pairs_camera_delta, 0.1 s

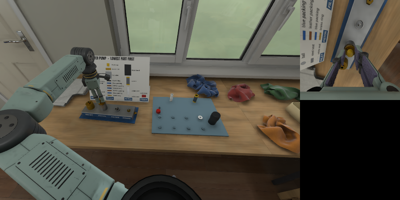R -286 -12 675, 0 72 70, 27 67 -69, 26. Base. Camera 1320, 0 -72 -69

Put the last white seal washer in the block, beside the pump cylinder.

position x=-1 y=-9 z=-9 | base forward=+0 left=+0 turn_left=+0.0
